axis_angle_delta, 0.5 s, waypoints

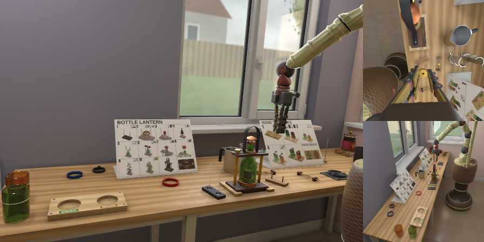R 442 247 278, 1 -1 -100, 100 -1 1, 22. Base. Camera -541 1095 486, 93 -33 -16, -33 -94 6

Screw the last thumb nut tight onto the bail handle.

position: -2.6 9.6 -1.5; rotation: 0.03 0.04 1.00 8.0; gripper: 1.3
base: 0.0 0.0 0.0
